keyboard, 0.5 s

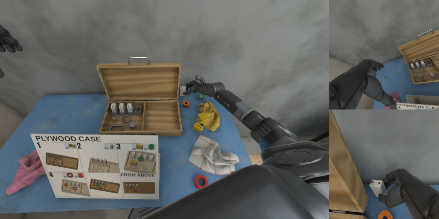R 133 578 625, -67 73 12, 17 0 98, 17, tips 15 29 124, 24 61 125, 6 61 125, -10 42 56, -22 42 51. L -353 154 275, 0 100 0, 37 0 -93, 96, tips 15 12 123, 21 -106 124, 4 -106 125, -13 -107 122, -28 -104 102. Base. Head -22 50. Camera 649, 0 77 63, 100 0 0

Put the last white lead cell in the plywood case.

R> d9 r48 s31 k4 e6 l13 x15
